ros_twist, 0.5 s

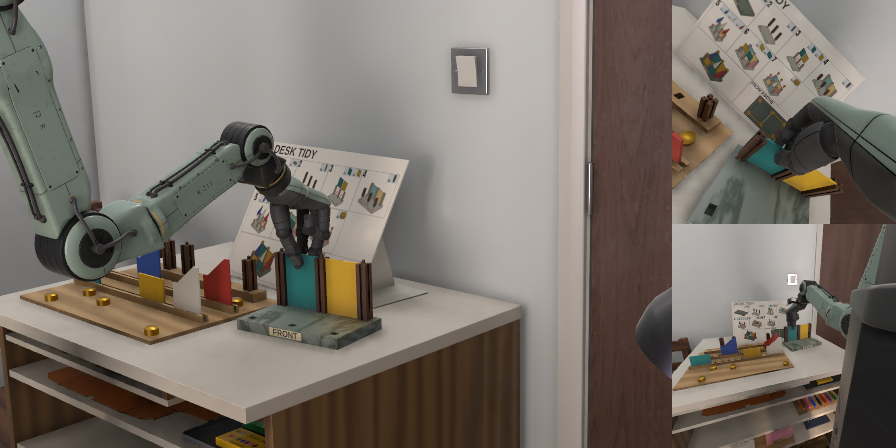R 494 396 116, 7 3 -100, 67 74 7, 0, tips 19 47 148, 31 64 150, 8 65 149, -13 52 67. Base. Camera 451 -1491 581, 6 98 -21, 100 -6 -4

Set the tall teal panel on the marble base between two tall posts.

twist: {linear: {x: 0.000, y: 0.000, z: -0.002}, angular: {x: 0.00, y: 0.00, z: 0.00}}
gripper: {position: 0.012}
thumb: {thumb_x: -0.002, thumb_y: -0.035, thumb_z: 0.007}
index: {index_x: 0.002, index_y: 0.029, index_z: 0.004}
middle: {middle_x: 0.000, middle_y: 0.024, middle_z: 0.005}
ring: {ring_x: 0.000, ring_y: -0.002, ring_z: 0.006}
cmd_vel: {linear: {x: 0.000, y: 0.000}, angular: {z: 0.000}}
